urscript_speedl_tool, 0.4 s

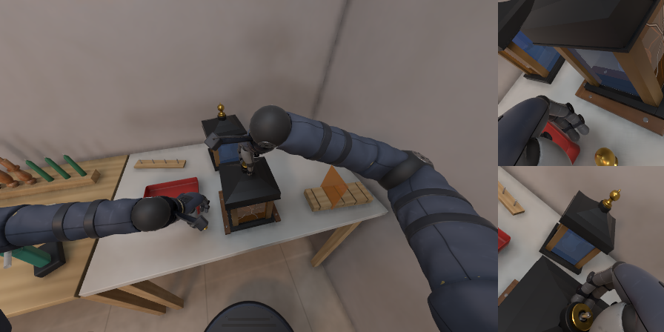R -5 356 357, 0 100 0, -26 0 97, 31, tips 15 23 124, 24 69 125, 6 69 125, -10 43 56, -22 42 51. L -165 520 281, 0 100 0, -27 0 -96, 42, tips 15 -18 124, 24 -75 125, 7 -75 125, -10 -40 66, -22 -39 59. Base. Head 0 45. Camera 590, 0 70 71, 100 0 0

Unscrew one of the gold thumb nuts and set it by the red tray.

speedl(in_tool([0.000, 0.000, 0.000, 0.00, 0.00, 0.00]), a=5) # right
rq_move(215) # right
set_thumb([0.003, 0.013, -0.007]) # right
set_index([-0.002, -0.009, -0.002]) # right
set_middle([-0.001, -0.006, -0.005]) # right
set_ring([0.000, 0.000, 0.000]) # right
set_little([0.000, 0.000, 0.000]) # right
speedl(in_tool([0.000, 0.000, -0.011, 0.00, 0.00, 0.00]), a=5) # left
rq_move(142) # left
set_thumb([0.000, 0.000, 0.000]) # left
set_index([0.000, 0.000, 0.000]) # left
set_middle([0.000, 0.000, 0.000]) # left
set_ring([0.000, 0.000, 0.000]) # left
set_little([0.000, 0.000, 0.000]) # left
set_base([0.000, 0.000, 0.000])
set_head([0.00, 0.00])
